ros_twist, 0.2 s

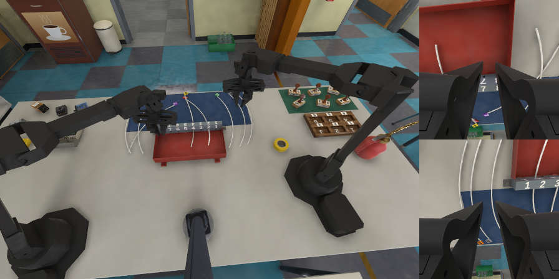R 382 -253 151, 1 2 -100, 16 99 2, 16. L 350 78 100, 3 0 -100, 29 96 1, 16. Camera -91 -16 654, 55 -13 -83, -23 -97 0

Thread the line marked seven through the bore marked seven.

right_twist: {linear: {x: 0.000, y: 0.000, z: 0.000}, angular: {x: 0.00, y: 0.00, z: 0.00}}
right_gripper: {position: 0.016}
left_twist: {linear: {x: 0.072, y: 0.256, z: 0.001}, angular: {x: 0.08, y: 0.29, z: -0.16}}
left_gripper: {position: 0.016}
